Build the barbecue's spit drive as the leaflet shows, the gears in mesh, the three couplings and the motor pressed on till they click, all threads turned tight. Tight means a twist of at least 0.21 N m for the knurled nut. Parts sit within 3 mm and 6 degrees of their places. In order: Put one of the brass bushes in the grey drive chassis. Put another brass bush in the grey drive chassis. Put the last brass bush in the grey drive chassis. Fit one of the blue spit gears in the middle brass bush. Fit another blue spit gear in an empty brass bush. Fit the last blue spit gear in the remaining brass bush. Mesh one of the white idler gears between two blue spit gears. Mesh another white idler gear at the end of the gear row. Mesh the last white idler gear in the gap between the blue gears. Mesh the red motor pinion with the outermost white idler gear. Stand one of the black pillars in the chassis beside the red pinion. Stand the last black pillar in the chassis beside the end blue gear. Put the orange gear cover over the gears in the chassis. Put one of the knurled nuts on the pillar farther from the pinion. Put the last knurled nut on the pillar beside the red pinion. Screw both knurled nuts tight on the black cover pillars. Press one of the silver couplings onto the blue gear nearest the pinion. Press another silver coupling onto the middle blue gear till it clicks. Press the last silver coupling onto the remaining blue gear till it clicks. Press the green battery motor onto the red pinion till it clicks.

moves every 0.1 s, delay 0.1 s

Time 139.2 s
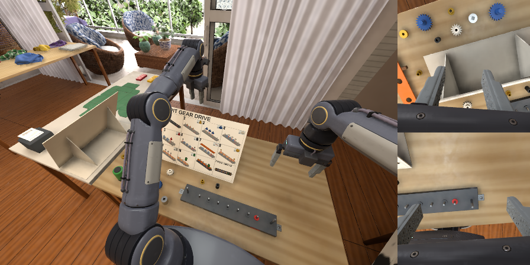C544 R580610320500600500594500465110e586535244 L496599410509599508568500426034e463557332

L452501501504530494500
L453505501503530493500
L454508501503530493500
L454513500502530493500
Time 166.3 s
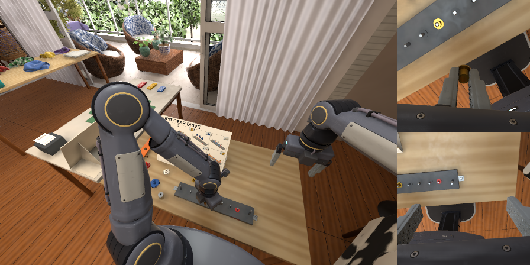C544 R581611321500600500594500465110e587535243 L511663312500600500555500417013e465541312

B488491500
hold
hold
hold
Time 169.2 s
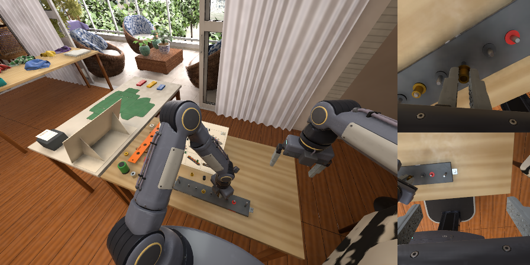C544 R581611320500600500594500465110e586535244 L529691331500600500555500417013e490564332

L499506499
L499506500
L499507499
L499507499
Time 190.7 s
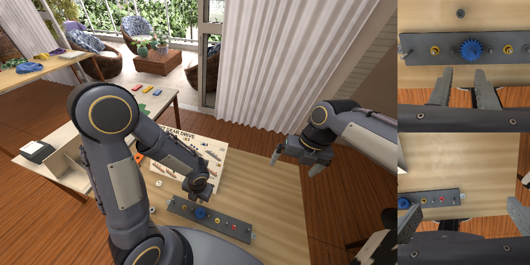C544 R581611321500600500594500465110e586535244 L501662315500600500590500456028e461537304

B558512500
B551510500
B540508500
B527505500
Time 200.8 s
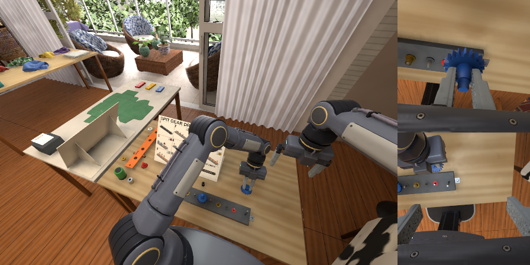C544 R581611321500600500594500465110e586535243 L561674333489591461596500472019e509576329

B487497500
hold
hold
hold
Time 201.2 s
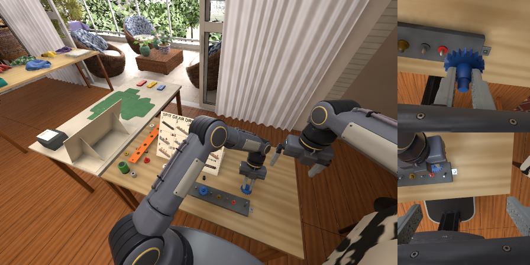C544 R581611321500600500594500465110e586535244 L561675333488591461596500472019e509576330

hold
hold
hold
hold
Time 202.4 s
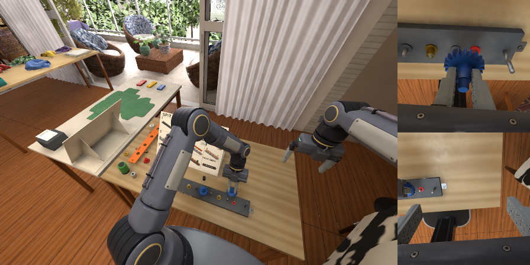C544 R600618329500600500594500465110e590539255 L538681331494591459593489464019e491570336

R507506503 L474512498499504497500
L482511498499502498500
L491506498499501499500
R499499499 L497502499
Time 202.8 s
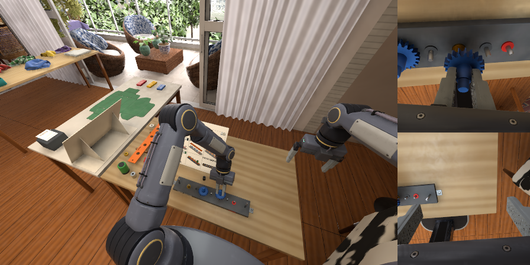C544 R603620331500600500594500465110e591540256 L528687331496590457590485460019e486571339

hold
hold
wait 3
R498498498
hold
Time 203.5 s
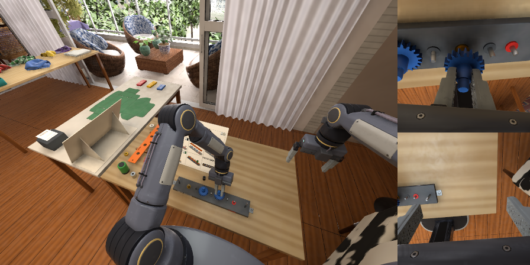C544 R603620331500600500594500465110e591540256 L528687331496590457590484460019e486571339

hold
hold
L498504500
L497507500
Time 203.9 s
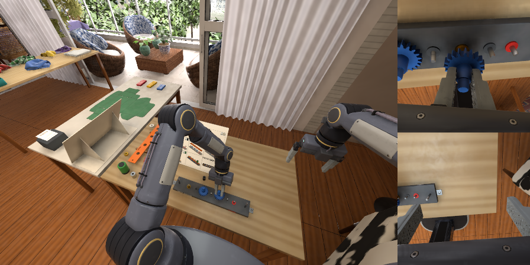C544 R603620330500600500594500465110e591540256 L528687331496590457590484460019e486572339

L498507500
L501504499
L503503497
L504502497501500501500
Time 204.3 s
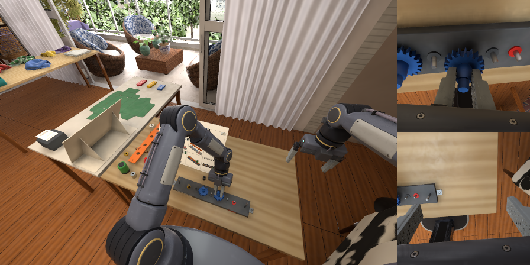C544 R603620330500600500594500465110e591540256 L528690330496590457590484460019e487574340

L503501498502500503500
L503501498503500505500
L502502499504500508500
L500503499504500509500
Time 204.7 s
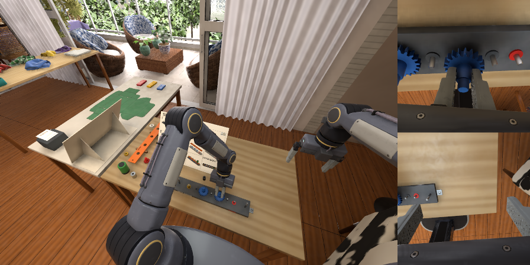C544 R603620330500600500594500465110e591540256 L529691330488591460591494459019e493573337

L500504499503500506500
L499504499
L499503500
L499503499
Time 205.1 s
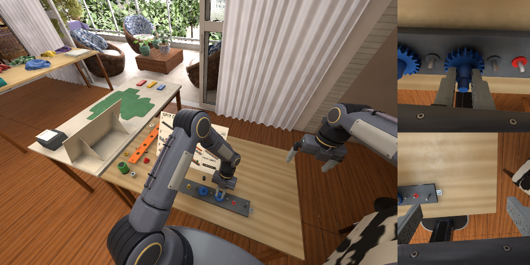C544 R603620330500600500594500465110e591540256 L529692330484591463591500459019e497574336

hold
hold
hold
L499499500500500500510
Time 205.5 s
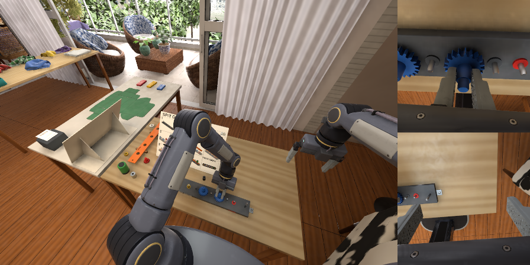C544 R603620330500600500594500465110e591540256 L529693330484591463591500459019e497575336

hold
hold
hold
hold
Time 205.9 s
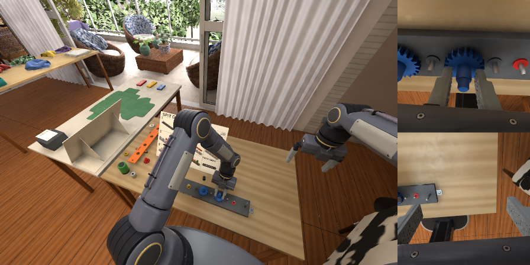C544 R603620330500600500594500465110e591540256 L529693330483591463591500459029e497575336

hold
L499491499
L499481499
L498470497
L496463495
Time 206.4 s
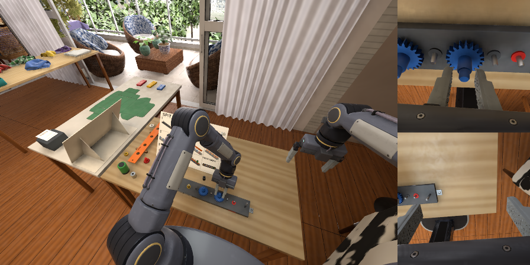C544 R603620330500600500594500465110e591540256 L529686330484591463591500459029e495569334

L488459487
L481458479
L474463471
L471467468
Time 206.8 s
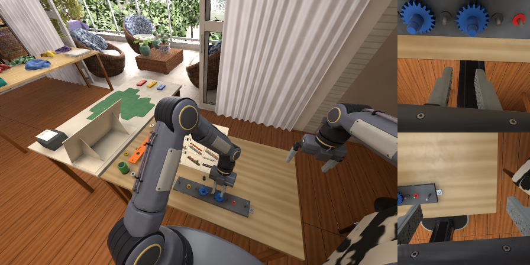C544 R603620330500600500594500465110e591540256 L522669322484592463591500459029e485555326

L471475469
L473482471
L479491477
L486497484
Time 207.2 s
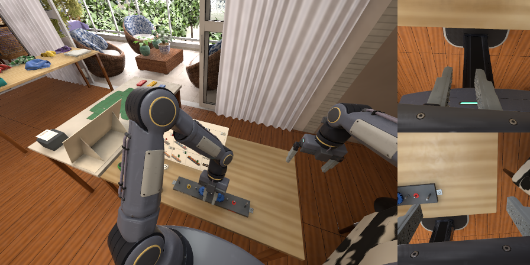C544 R603620331500600500594500465110e591540256 L511662311484592463591500459029e476546318

L493500492
L497500497
hold
hold
B501502500
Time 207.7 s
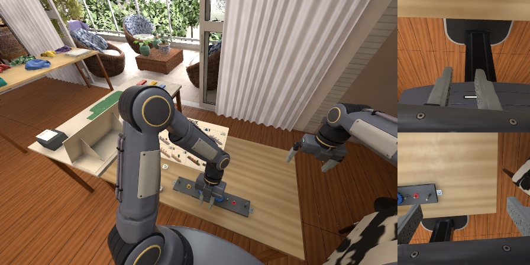C544 R603620331500600500594500465110e591540256 L510662309484591463591500459029e475545317

B506507500
B513515500
B521524500
B527532500
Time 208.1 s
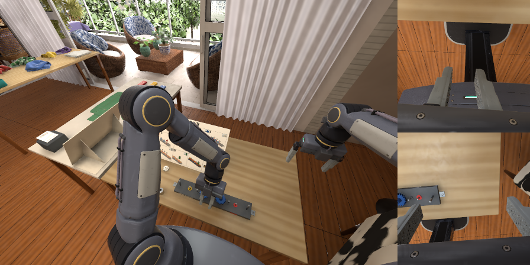C544 R602620331500600500594500465110e590540257 L509662309483591463591500459029e474545318

L498500500500500500500 B533538500
B537543500
B541548500
B544551501
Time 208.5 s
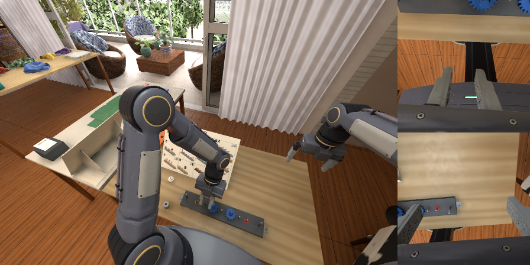C544 R603620331500600500594500465110e591540257 L509662309483591463591500459029e475545317

B546553501
B546553500
B545553500
B542549500
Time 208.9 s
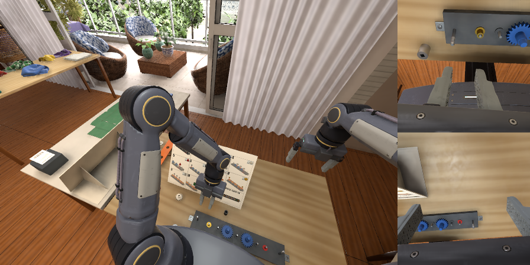C545 R603620330500600500594500465110e591540255 L510662308483591463591500459029e475545316

B540547500
B535540500
B531536501
B524528501
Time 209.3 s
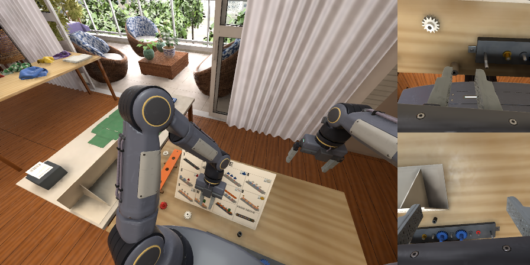C545 R603620330500600500594500465110e591540255 L510662308483591463591500459029e475545316

B517520500
B510511500
hold
hold
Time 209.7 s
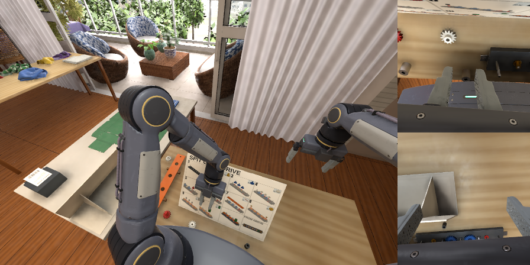C545 R603620330500600500594500465110e591539255 L510662308483591463591500459029e475545316

hold
hold
hold
hold
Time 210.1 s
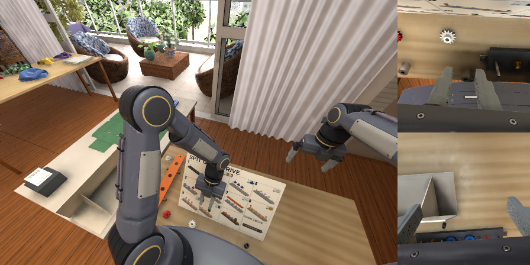C544 R603620331500600500594500465110e591540256 L510662309483591463591500459029e475545317

hold
L499491499500500500511
L500481500501500500500
L500470503502499499500
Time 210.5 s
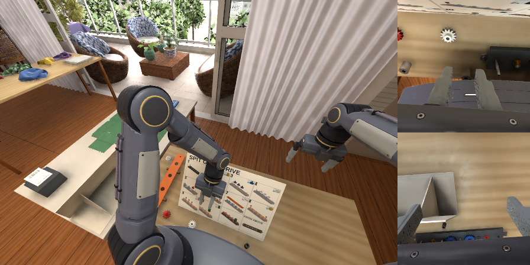C544 R603620331500600500594500465110e591540256 L510658309483591463591500459036e473543315

L500462506
L500455512502499499500
L501452517502499499500
L501454525502498499500
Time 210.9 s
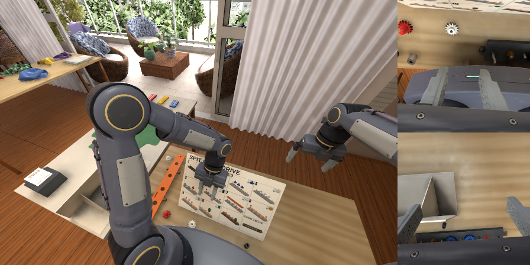C544 R603620331500600500594500465110e591540256 L510641314485593466592500461040e463538306

L502458533
L502467542502499500500
L502475548502499500500
L502487551502498499500
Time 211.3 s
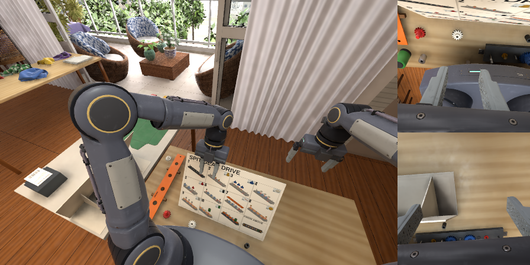C544 R603620331500600500594500465110e591540256 L511626330487594468593500463040e461538307

L502496553502498499500
L502505554503499499500
L503513552503499499500
L502521550503499499500
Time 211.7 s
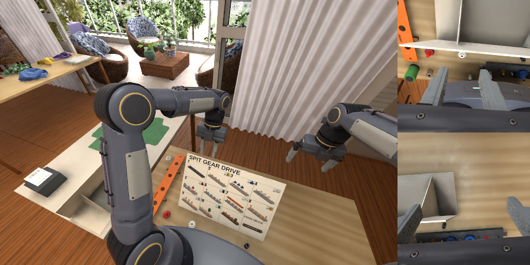C544 R603620331500600500594500465110e591540256 L512627352489595470594500465040e467544317

L502528548503499500500
L502534544503499499500
L502538540503498499500
L501542535503498499500
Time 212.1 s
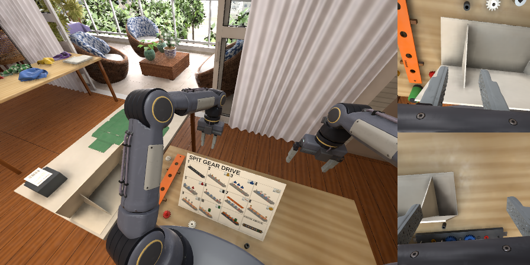C544 R603620330500600500594500465110e591540256 L513640371491596473594500467040e474555329

L501545530503499499500
L502548525503499499500
L501550522503498499500
L501553517503498499500
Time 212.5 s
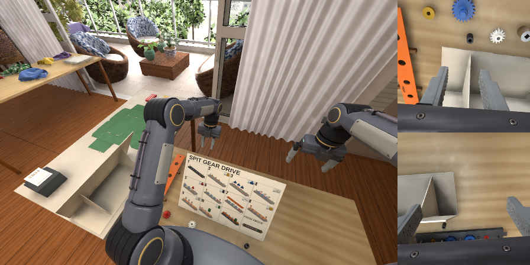C544 R603620330500600500594500465110e591540256 L514660383492597476595500469040e479568338

L500552513503499499500
L500546508503499499500
L500540504503499499500
L500531502
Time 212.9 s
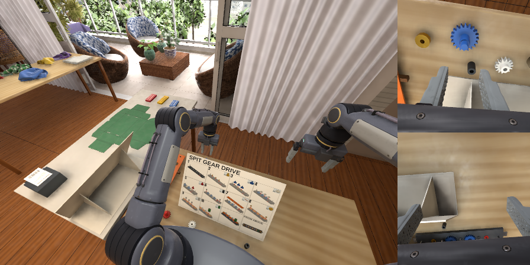C545 R603620330500600500594500465110e591540255 L514680387493598479596500471040e482579344

L500523500
L500512500
hold
hold
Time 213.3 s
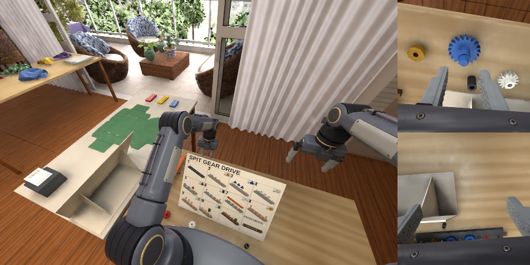C544 R603620330500600500594500465110e591540255 L514686387494598480596500471040e483583345

hold
L500509499501499500500
L500519498
L499525498
L499523500
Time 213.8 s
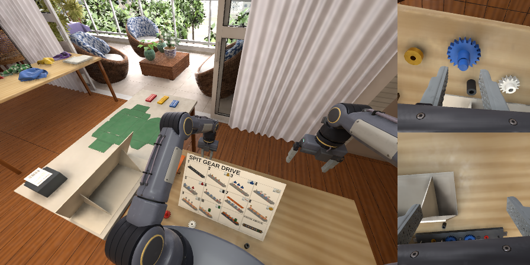C544 R603620330500600500594500465110e591540255 L514691387494598480596500472040e484586347

L499518499
L499511499
L500504500
hold
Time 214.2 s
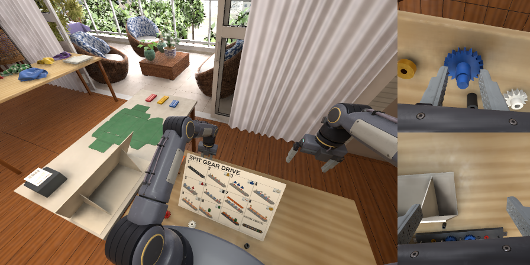C544 R603620330500600500594500465110e591540255 L514698387494598480596500472040e485590348

L500500499
L499500499500500500460
hold
L499499499
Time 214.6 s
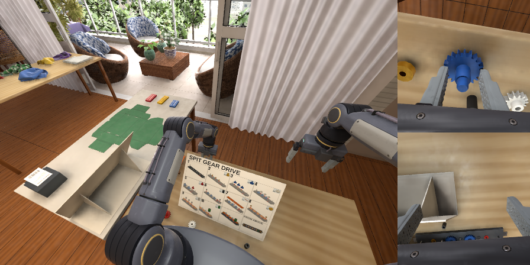C544 R603620330500600500594500465110e591540255 L514698387494598480596500472040e485591348

hold
hold
L500499499
hold
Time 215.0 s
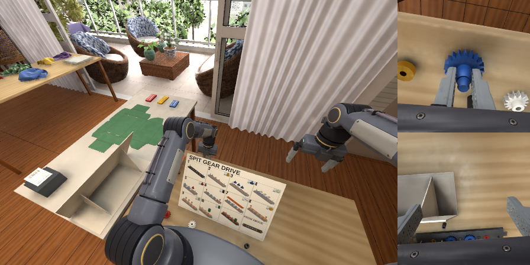C544 R603620330500600500594500465110e591540255 L514698387494598480596500472019e485591348

hold
L500489499
L500479499
L500467498
L500460497
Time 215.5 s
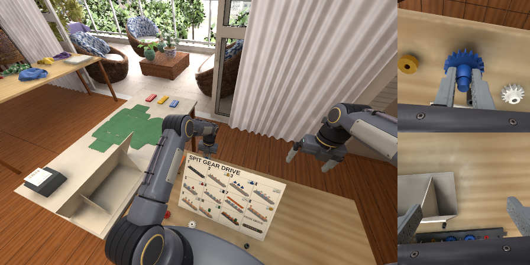C544 R603620330500600500594500465110e591540255 L514691387494598481596500472019e484585346

L502451494
L503448491
L505444487
L505446484
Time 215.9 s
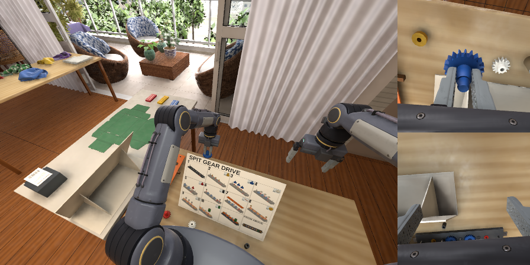C544 R603620330500600500594500465110e591540255 L516670384494598481596500472019e481571340

L506448480
L507449477
L508450472
L508453469
